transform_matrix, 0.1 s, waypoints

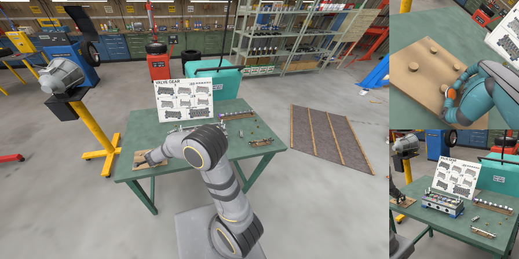R 466 270 11, 1 20 -98, 100 -6 0, 11, tips 14 22 91, 15 54 92, 6 37 58. Base. Camera 19 139 652, 70 -18 -70, -24 -97 0
matrix: 0.060 0.998 0.012 0.466 0.979 -0.061 0.196 0.270 0.196 0.000 -0.981 0.011; gripper: 0.011; thumb: 0.014 0.022 0.091; index: 0.015 0.054 0.092; middle: 0.006 0.037 0.058
base: 0.000 0.000 0.000

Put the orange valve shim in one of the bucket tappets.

matrix: 0.049 0.999 0.008 0.466 0.980 -0.050 0.195 0.267 0.195 -0.002 -0.981 0.075; gripper: 0.000; thumb: 0.015 0.028 0.089; index: 0.016 0.048 0.089; middle: 0.006 0.037 0.055
base: 0.000 -0.001 0.000
